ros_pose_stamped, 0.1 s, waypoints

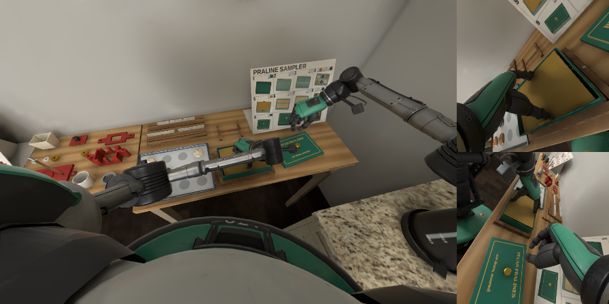R 533 -209 150, 0 -1 -100, -18 98 -1, 4, tips 15 34 125, 16 61 126, 6 44 74, -10 40 66, -21 39 59. L 409 -5 73, -9 23 -97, -92 -39 -1, 96, tips 27 -3 127, 32 -115 120, 18 -115 125, -10 -40 66, -22 -39 60. Base. Head 8 56. Camera 73 10 610, 55 8 -83, 14 -99 0
right_pose: {position: {x: 0.5328, y: -0.2089, z: 0.1505}, orientation: {x: 0.090, y: -0.996, z: 0.003, w: 0.002}}
right_gripper: {position: 0.0039}
right_thumb: {thumb_x: 0.0149, thumb_y: 0.0336, thumb_z: 0.1247}
right_index: {index_x: 0.0161, index_y: 0.0612, index_z: 0.1257}
right_middle: {middle_x: 0.0065, middle_y: 0.0437, middle_z: 0.0745}
right_ring: {ring_x: -0.0097, ring_y: 0.0403, ring_z: 0.0657}
right_little: {little_x: -0.0212, little_y: 0.0393, little_z: 0.0592}
left_pose: {position: {x: 0.4094, y: -0.0049, z: 0.0731}, orientation: {x: -0.827, y: 0.548, z: 0.102, w: 0.073}}
left_gripper: {position: 0.0960}
left_thumb: {thumb_x: 0.0267, thumb_y: -0.0029, thumb_z: 0.1267}
left_index: {index_x: 0.0321, index_y: -0.1147, index_z: 0.1201}
left_middle: {middle_x: 0.0182, middle_y: -0.1147, middle_z: 0.1248}
left_ring: {ring_x: -0.0098, ring_y: -0.0402, ring_z: 0.0660}
left_little: {little_x: -0.0216, little_y: -0.0393, little_z: 0.0596}
base: {forward: 0.0000, left: 0.0000, turn_left: 0.000}
head: {pan: 0.139, tilt: 0.971}

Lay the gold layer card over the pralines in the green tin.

right_pose: {position: {x: 0.5328, y: -0.2088, z: 0.1504}, orientation: {x: 0.090, y: -0.996, z: 0.003, w: 0.002}}
right_gripper: {position: 0.0044}
right_index: {index_x: 0.0160, index_y: 0.0613, index_z: 0.1257}
right_middle: {middle_x: 0.0057, middle_y: 0.0435, middle_z: 0.0739}
right_ring: {ring_x: -0.0098, ring_y: 0.0405, ring_z: 0.0657}
right_little: {little_x: -0.0209, little_y: 0.0392, little_z: 0.0592}
left_pose: {position: {x: 0.4101, y: -0.0032, z: 0.0669}, orientation: {x: -0.826, y: 0.548, z: 0.115, w: 0.071}}
left_thumb: {thumb_x: 0.0277, thumb_y: 0.0203, thumb_z: 0.1189}
left_index: {index_x: 0.0307, index_y: -0.1227, index_z: 0.1157}
left_middle: {middle_x: 0.0196, middle_y: -0.1297, middle_z: 0.1179}
left_ring: {ring_x: -0.0106, ring_y: -0.0403, ring_z: 0.0661}
left_little: {little_x: -0.0212, little_y: -0.0392, little_z: 0.0579}
base: {forward: -0.0004, left: 0.0002, turn_left: 0.000}
head: {pan: 0.134, tilt: 0.967}
